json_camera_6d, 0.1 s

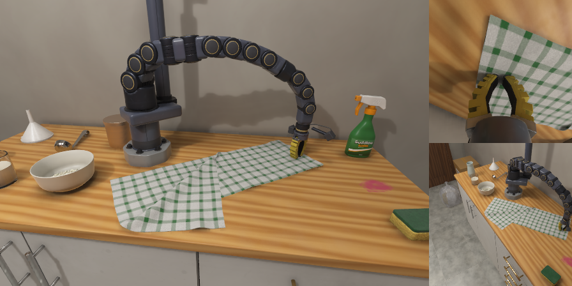R 301 37 801, -1 90 44, -79 26 -56, 9. Camera 1297, 0 -90 -43
{"arm": {"position": [0.301, 0.037, 0.801], "rotation": [0.614, 0.352, -0.707, -0.789, 0.261, -0.556], "gripper": 0.009}}

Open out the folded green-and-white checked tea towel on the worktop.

{"arm": {"position": [0.322, 0.037, 0.807], "rotation": [0.613, 0.352, -0.707, -0.790, 0.262, -0.554], "gripper": 0.007}}
